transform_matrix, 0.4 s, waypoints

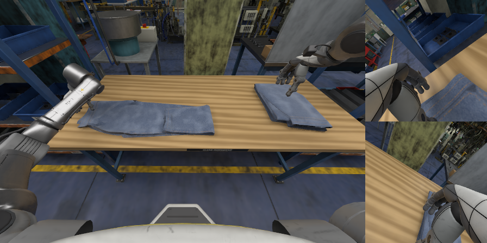R 558 -408 251, 0 0 -100, 98 -18 0, 63, tips 12 11 134, 25 91 136, 6 90 136, -11 91 132. L 650 556 51, 0 -4 -100, 0 -100 4, 60, tips 12 -13 134, 25 -88 135, 7 -89 136, -11 -89 131. Base. Head 0 49. Camera 133 0 525, 66 0 -75, 0 -100 0
right matrix: 0.178 0.984 0.000 0.558 0.984 -0.178 -0.003 -0.408 -0.002 0.001 -1.000 0.251; gripper: 0.063; thumb: 0.012 0.011 0.134; index: 0.025 0.091 0.136; middle: 0.006 0.090 0.136; ring: -0.011 0.091 0.132
left matrix: 1.000 -0.002 0.000 0.650 -0.002 -0.999 -0.036 0.556 0.000 0.036 -0.999 0.051; gripper: 0.060; thumb: 0.012 -0.013 0.134; index: 0.025 -0.088 0.135; middle: 0.007 -0.089 0.136; ring: -0.011 -0.089 0.131
base: 0.000 0.000 0.000
head: -0.001 0.849

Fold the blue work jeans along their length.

right matrix: 0.178 0.984 0.000 0.558 0.984 -0.178 -0.003 -0.408 -0.003 0.001 -1.000 0.251; gripper: 0.064; index: 0.025 0.090 0.136; ring: -0.011 0.092 0.131
left matrix: 1.000 0.007 -0.001 0.650 0.007 -0.999 -0.036 0.559 -0.001 0.036 -0.999 0.020; gripper: 0.059; thumb: 0.013 -0.013 0.134; index: 0.025 -0.089 0.135; ring: -0.011 -0.088 0.131
head: -0.002 0.849
